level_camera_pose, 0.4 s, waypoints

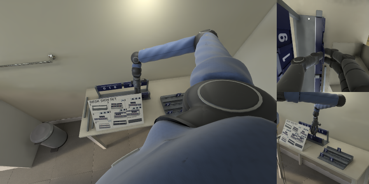R -16 816 626, 0 100 -8, 16 -8 -98, 0, tips 0 -9 176, 15 11 178, -15 11 177. Base. Head -41 52. Camera 954, 0 79 61, 100 0 0
R496704406500600492516492402000t500500500i500500500m500500500 B500500500 E500500

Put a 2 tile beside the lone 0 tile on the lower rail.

R496706406t500531481i500474487m500474486 E501500
